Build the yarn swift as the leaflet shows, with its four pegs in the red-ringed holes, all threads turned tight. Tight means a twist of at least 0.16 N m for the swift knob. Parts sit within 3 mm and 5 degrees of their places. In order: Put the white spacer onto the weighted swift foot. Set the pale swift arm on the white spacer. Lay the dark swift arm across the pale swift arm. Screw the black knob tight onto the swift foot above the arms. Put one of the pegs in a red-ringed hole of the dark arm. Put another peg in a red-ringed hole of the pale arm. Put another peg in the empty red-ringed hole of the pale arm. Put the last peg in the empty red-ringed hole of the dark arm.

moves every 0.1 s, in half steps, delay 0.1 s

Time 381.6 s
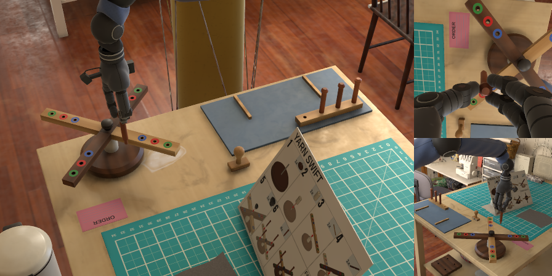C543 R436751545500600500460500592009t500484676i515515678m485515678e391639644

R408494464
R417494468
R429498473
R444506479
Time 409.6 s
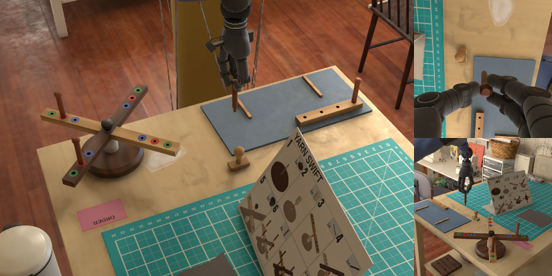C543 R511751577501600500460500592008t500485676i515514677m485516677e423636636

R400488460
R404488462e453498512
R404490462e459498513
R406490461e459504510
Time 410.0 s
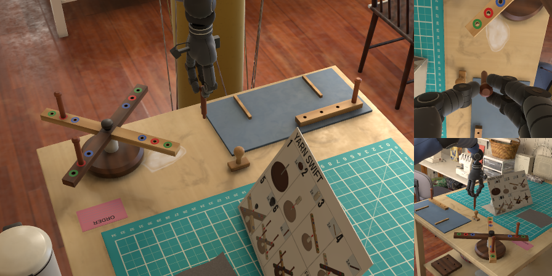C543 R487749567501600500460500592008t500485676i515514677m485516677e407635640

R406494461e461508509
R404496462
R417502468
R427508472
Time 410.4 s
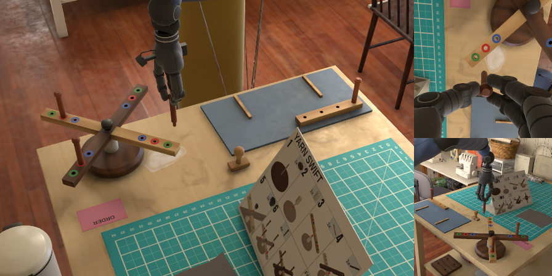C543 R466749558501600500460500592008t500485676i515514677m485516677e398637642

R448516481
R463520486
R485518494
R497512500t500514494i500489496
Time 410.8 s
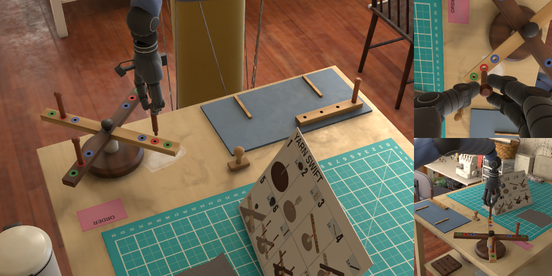C543 R458753555501600500460500592008t500485676i515514677m485516677e395639642

R503504503
R501500504498502501500
hold
hold
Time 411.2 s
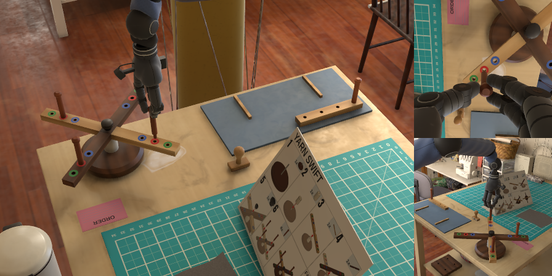C543 R457755555500600500461500592008t500485676i515515678m485516677e394640642

hold
hold
R504496502
R505496503
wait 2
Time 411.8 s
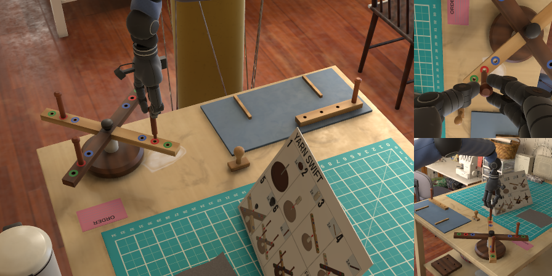C543 R458755555500600500461500592008t500485676i515515678m485516677e394640642

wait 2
R501500502501500502500
R500504500503500503500
R502506499
R501506502500500503500
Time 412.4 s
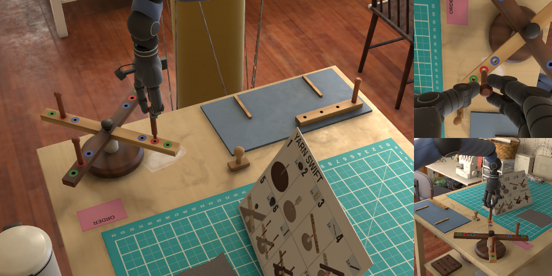C543 R458756554499600501461499592008t500485676i515515678m485516677e396641641

R500504503
R500504503
R501506502
R503508503
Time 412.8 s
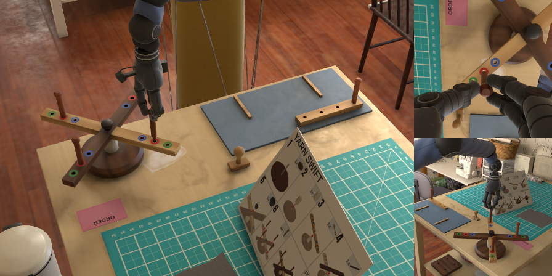C543 R457757554498600501461499592008t500485676i515515678m485516677e396641641

R503508503
R503506503
R503506503
R503506503
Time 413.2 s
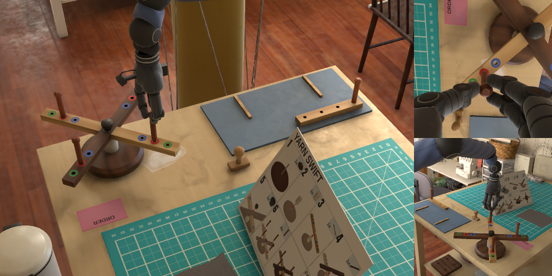C543 R457760554498600501461499592008t500485676i515515678m485516677e396643640

R503508503e509506492
R503506503
R503504503
R500502503500500500500
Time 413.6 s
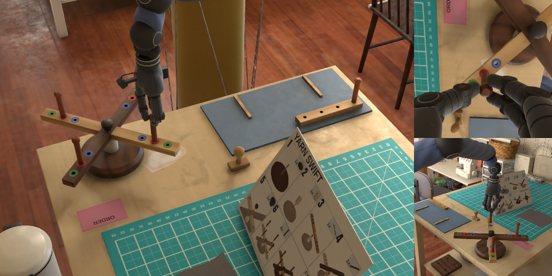C543 R458762554498600501461498592008t500485676i515515678m485516677e397643640

R500498503
hold
hold
hold
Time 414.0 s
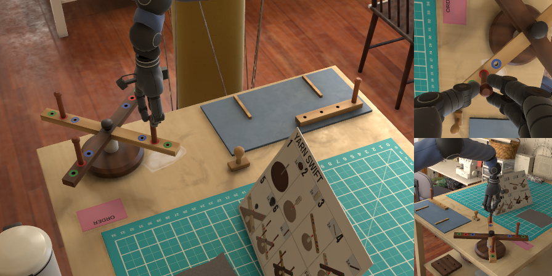C543 R457762554498600501461498592008t500485676i515515678m485516677e397643639

Rt500507497i500494498m500493497
R503498503500502500500t500501500i500499500m500499500
Rt500498500i500502500m500502500
Rt500498500i500503500m500503500
Rt500497500i500504500m500504500
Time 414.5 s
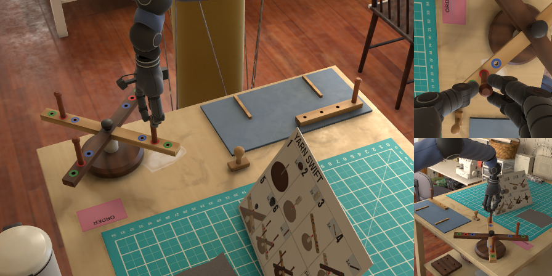C543 R457762554498600501461498592012t500483676i515516678m485518678e397643639

Rt500492500i500509500m500508500
Rt500492500i500510500m500508500
R503496503i500506500m500504500
R503488503
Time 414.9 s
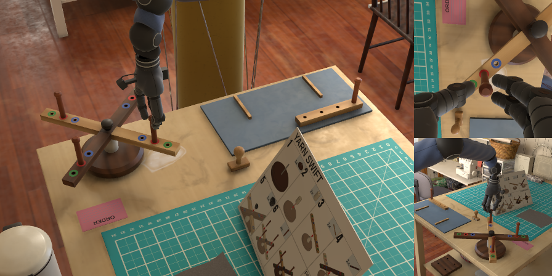C543 R457762554498600501461498592029t500474676i515525678m485526678e397643639

R503480503
R503468503
R507460505
R522460511
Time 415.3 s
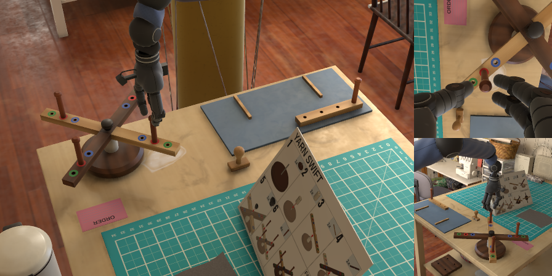C543 R458757554498600501461498592030t500474676i515526678m485526678e397640641

R542470520
R565480529
R584488537
R597496542e545496486
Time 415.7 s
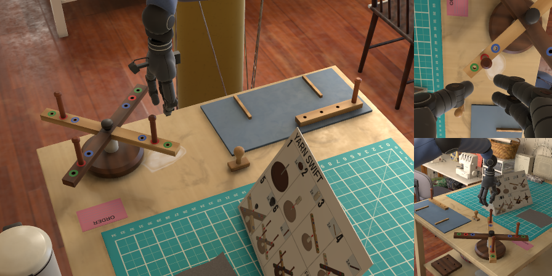C543 R470753560498600501461498592030t500474676i515526678m485526678e402638640

R601500544e550498485
R601504547e549504483
R599508545e547510482
R602508546e552512481
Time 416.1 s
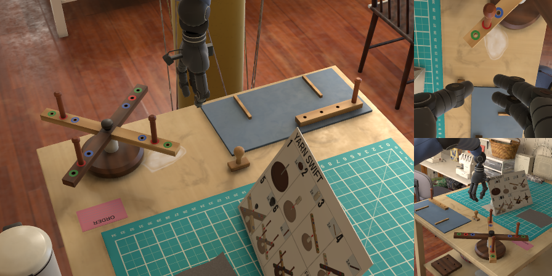C543 R491754569497600501461498592030t500474676i515526678m485526678e413637637

R601508544500500497500e553512482
R598510544e556512483
R598510544e561512483
R599510545
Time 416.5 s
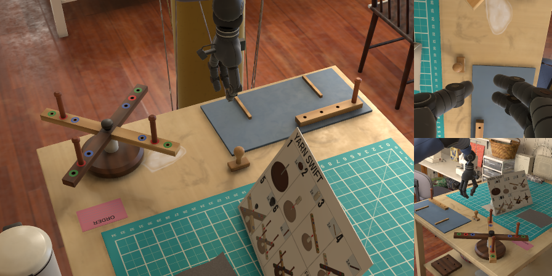C543 R510756577498600501461499592030t500474676i515526678m485526678e422638635

R599510545
R599510545499498498500
R599510545
R601510547e576514492
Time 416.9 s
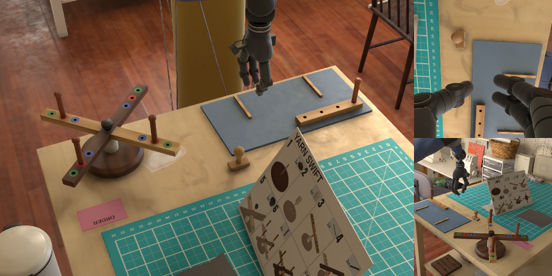C543 R531759586498600500461499592030t500474676i515526678m485526678e436640632

R601510544e579512495
R600510543e579516495
R599510545e580520497
R598510544e578520501
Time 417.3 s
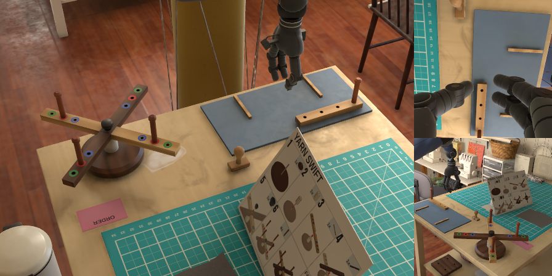C543 R555762596498600500461499592030t500474676i515526678m485526678e457643631

R599510545e581520504
R599510545e583520507
R599512545499498498500e584522508
R599512545e584524511
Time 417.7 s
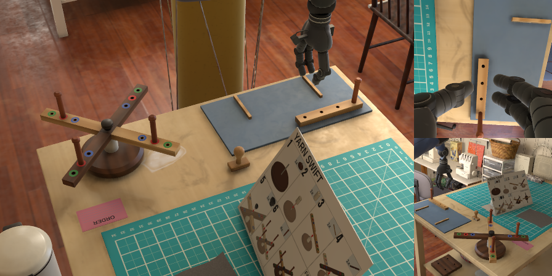C543 R576765605499600500460499592030t500474676i515526678m485526678e476646633

R598512544e585524516
R597514542e586526520
R595514544e586526523
R587514540499500498500e577526522
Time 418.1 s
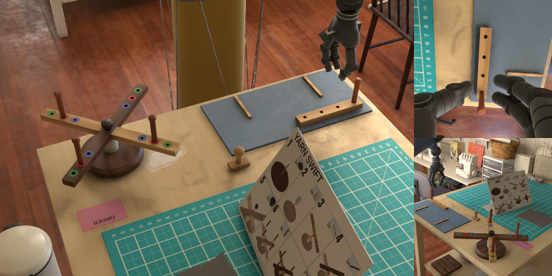C543 R597768614499600500460499592030t500474676i515526678m485526678e495650638

R575516534e569526521
R556518527
R542516520
R524514511
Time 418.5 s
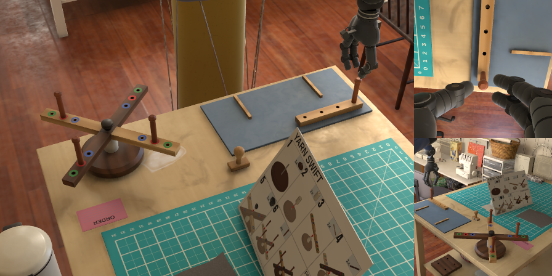C543 R609772619499600500460499592030t500474676i515526678m485526678e505654641

R508514506
R500508503
hold
hold
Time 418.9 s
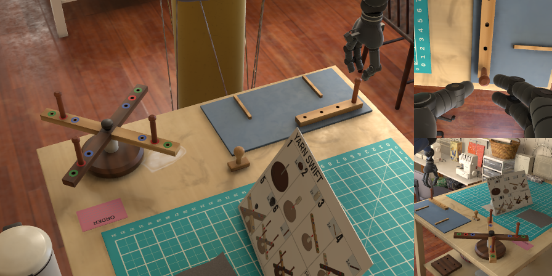C543 R612774620499600500460500592030t500474676i515526678m485526678e508656642

hold
hold
R497498503
hold
R497498503
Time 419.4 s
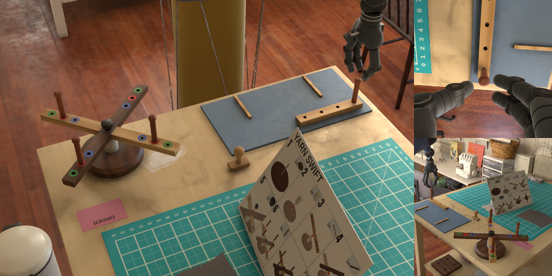C543 R611774620499600500460500592030t500474676i515526678m485526678e508656642

hold
hold
R500506500
R500518500
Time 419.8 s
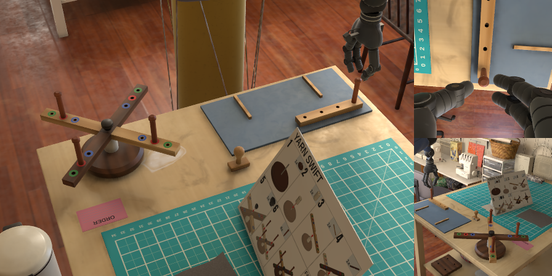C543 R611775620499600500460500592030t500474676i515526678m485526678e508657642

R500530500
R500534500t500503500i500496500m500497500
R501526502t500511500i500488500m500489500
R500516503
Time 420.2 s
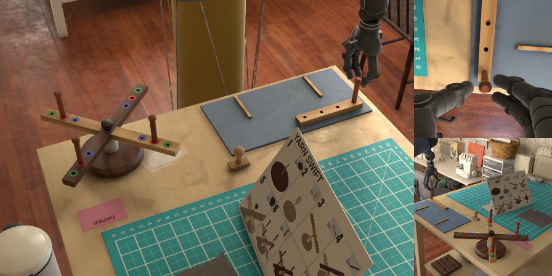C543 R611782619499600500460500592023t500477676i515522678m485523678e509661640

Rt500501500i500498500m500499500
Rt500506497i500495497m500495498
Rt500514494i500490496m500490496
Rt500519492i500485494m500485495
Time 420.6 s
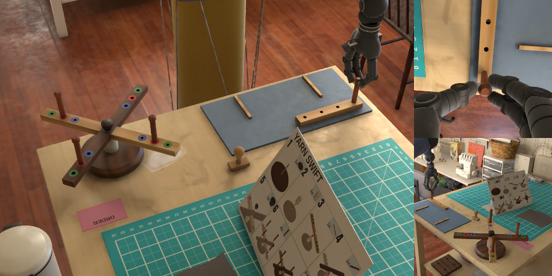C543 R611783620499600500460500592011t500483675i515515677m485517677e509662640

Rt500516493i500488495m500486495
R500498503t500516493i500488495
R500496503m500486495
R500488503i500488496
R498474501
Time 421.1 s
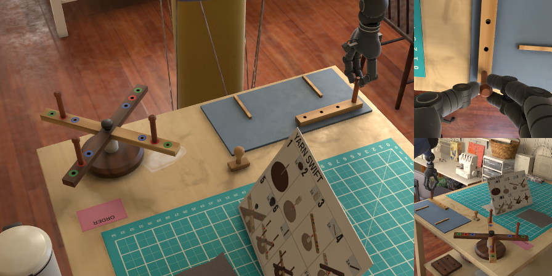C543 R611783620499600500460500592009t500484675i515514677m485517677e509662640

R497454503
R494436502
R484428500
R470428498e468454503
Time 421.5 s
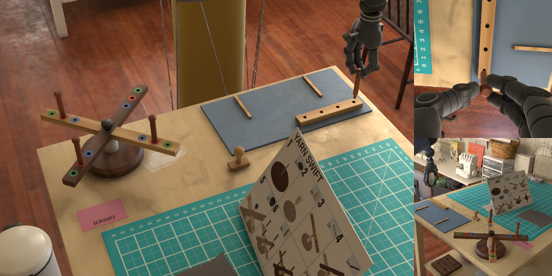C543 R610770619500600499460500592009t500484675i515514677m485517677e506654641

R451436497e452456495
R434448495e435464486
R417464493e421472479
R403476492e407478475
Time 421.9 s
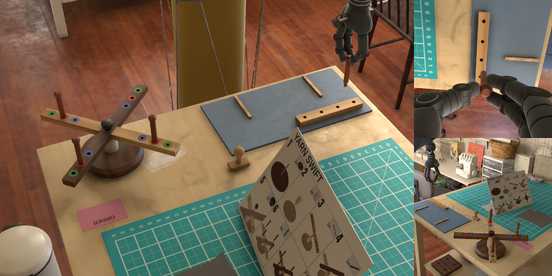C543 R599760618500600499460501592009t500484675i515514677m485517677e496647640

R396486493e400484473
R391488491e397486476
R393490492e401490480
R394494494e402492485
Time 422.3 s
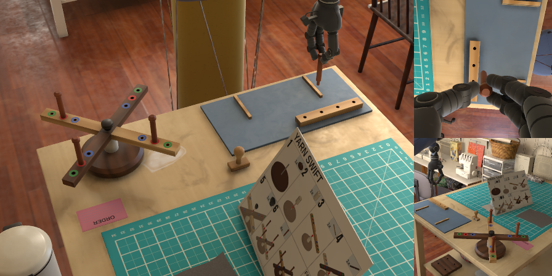C543 R573757616500600499460501592009t500484675i515514677m485517677e469641634

R396494493e403492489
R396492493e402492495
R396492493501500502500e402494497
R393492492e402494500
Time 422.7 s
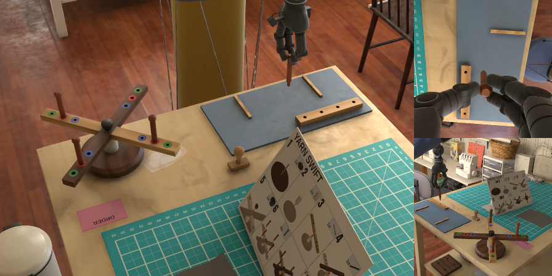C543 R550756614501600499460501592009t500484675i515514677m485517677e446638633

R394492491e403496505
R394492491e404498509
R394492491e404500512
R394492491e405498516
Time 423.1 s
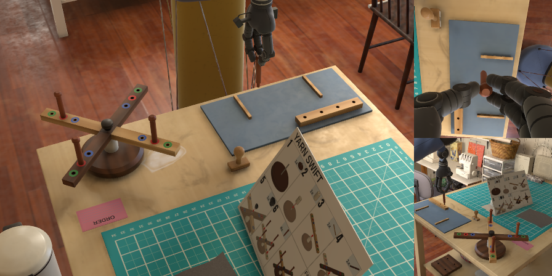C543 R527755611501600499460501592009t500484675i515514677m485517677e424637635

R393492492m500485494e404500519
R394492494e405502523
R396492493e408504526
R394492491e409506528
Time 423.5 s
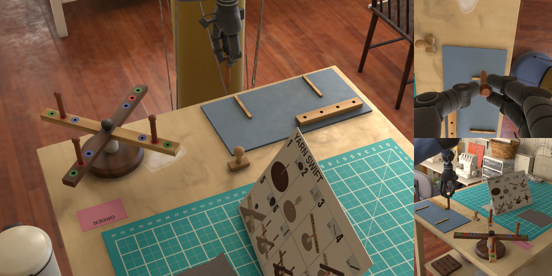C543 R503754609501600500460501592009t500484675i515514677m485517677e403637641

R396490493e412508531
R396492493e413508535
R396492493e415510539
R394490491e416512540
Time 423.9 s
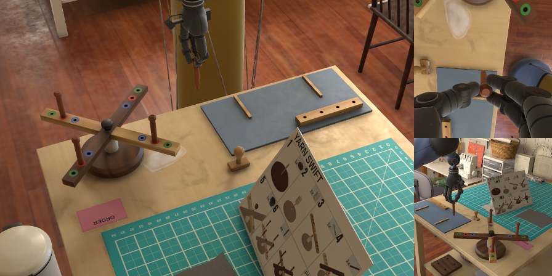C543 R480752607501600500460500592009t500484675i515514677m485517677e383638649

R394490491e418514542
R393492492e420514545
R394494494e425518544
R398494493e430520544
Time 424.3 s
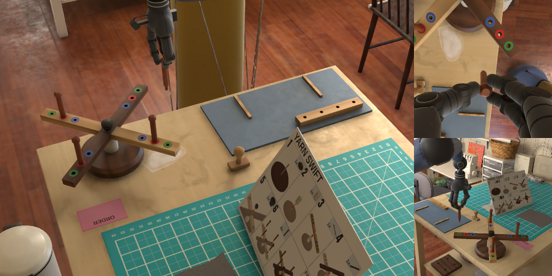C543 R460751605501600500460500592009t500484675i515514677m485517677e369640656

R410496494e441520538
R424500495e451520532
R443506497e464518522
R458512499
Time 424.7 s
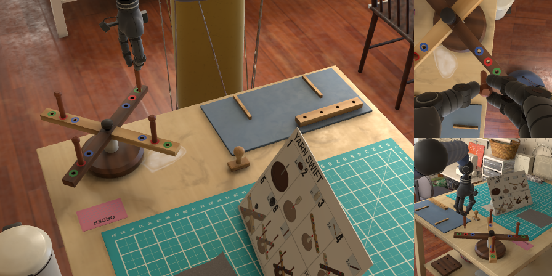C543 R441752603501600500460500592009t500484675i515514677m485517677e355644665

R479512499
R493510501
R501506502
R503500503
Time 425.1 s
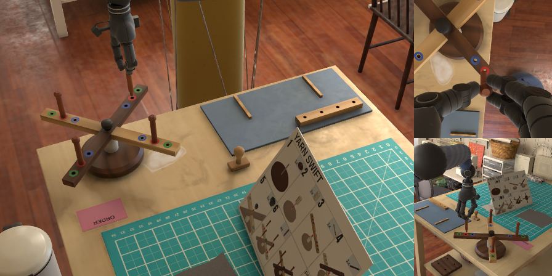C543 R436755603500600500460500592009t500484675i515514677m485517677e352646667

hold
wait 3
R504496502
R505496503
hold
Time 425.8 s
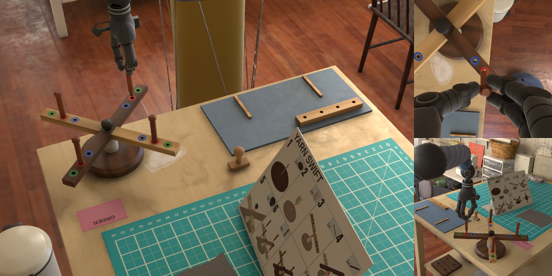C543 R436755603500600500460500592009t500484675i515514677m485517677e352646667

hold
hold
R501500502501500502500
R501504502504500502500
R503506500507500502500
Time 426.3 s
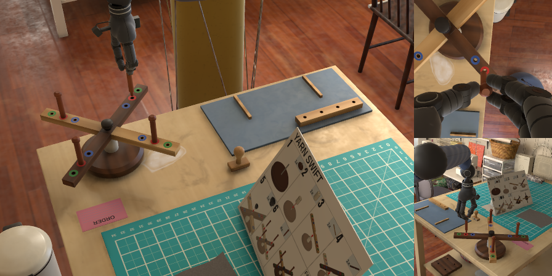C543 R436755603500600500460500592009t500484675i515514677m485517677e352646667

R503506500
R503506503
R501508504
R501508504
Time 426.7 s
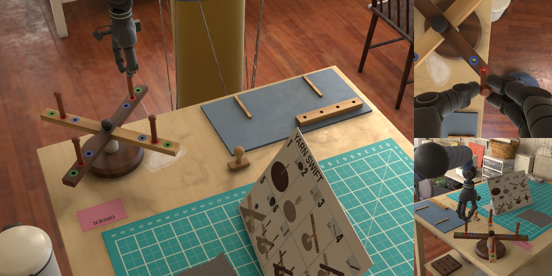C543 R437757602499600504460496592009t500484675i515514677m485517677e354647665

R503508503
R503508503
R503508503
R503508503
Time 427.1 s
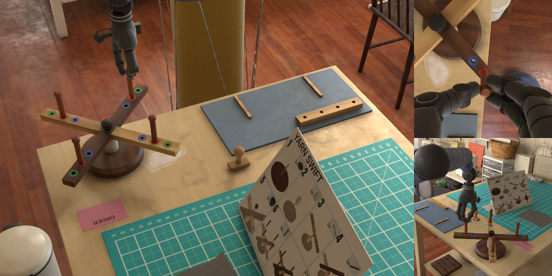C543 R437760603499600504460496592009t500484675i515514677m485517677e354648664

R501508502
R501506502
R503502503
R503500503
